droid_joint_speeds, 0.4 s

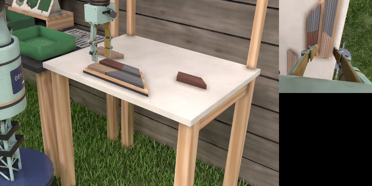R joints -11 28 139 0 12 42, 518 96 103, 1 0 -100, -52 -86 0, 74. Torso joints 163. Base. Camera 899 -1517 726, -11 89 -45, 99 13 2

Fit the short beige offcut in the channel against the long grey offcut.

[0.00, -0.25, -0.07, 0.01, 0.31, 0.01, 0.30, 0.000, 0.000, 0.000, 0.000]
